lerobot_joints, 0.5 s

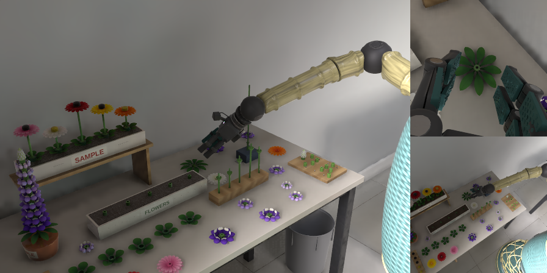R joints 103 13 71 95 64 39 55, 814 259 91, 49 51 -71, 72 -70 0, 56. Torso joints 495. Camera -431 1015 863, 77 -46 -45, -52 -85 -2
{"j1.pos": 102.5, "j2.pos": 12.6, "j3.pos": 70.5, "j4.pos": 95.0, "j5.pos": 64.5, "j6.pos": 39.0, "j7.pos": 54.8, "grip.pos": 50, "t1.pos": 495.1}

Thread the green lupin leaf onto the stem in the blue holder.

{"j1.pos": 100.1, "j2.pos": 10.3, "j3.pos": 69.8, "j4.pos": 91.5, "j5.pos": 62.2, "j6.pos": 37.7, "j7.pos": 55.4, "grip.pos": 50, "t1.pos": 495.2}
